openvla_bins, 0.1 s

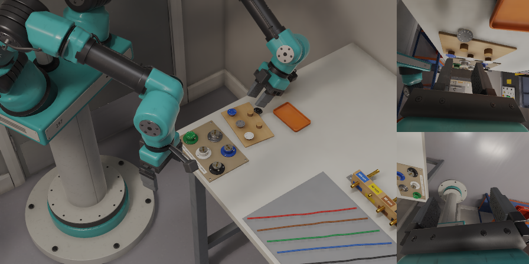R -86 90 1588, 3 67 75, -53 64 -55, 94. L 179 -103 2001, -53 74 41, 46 66 -60, 37. Camera 1499, -3 -67 -75

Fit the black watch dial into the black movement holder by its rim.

128 128 128 128 128 128 255 128 133 135 130 126 129 88
